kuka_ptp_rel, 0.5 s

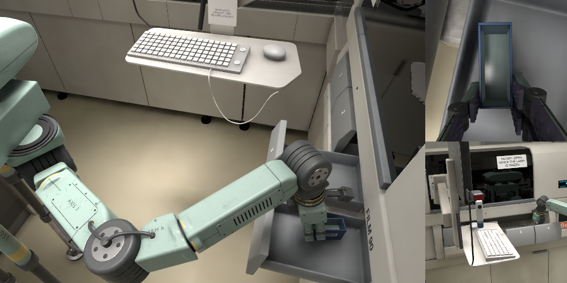R joints 41 98 -78 76 -92 89 27, 887 -17 909, 27 4 -96, 14 -99 -1, 32. Torso joints 585. Camera 718 -386 1568, -13 67 -73, 99 17 -2

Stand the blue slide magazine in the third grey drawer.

PTP_REL {A1 -1.06, A2 3.15, A3 1.85, A4 -3.09, A5 2.19, A6 2.68, A7 -1.43}
GRIP(26.9)
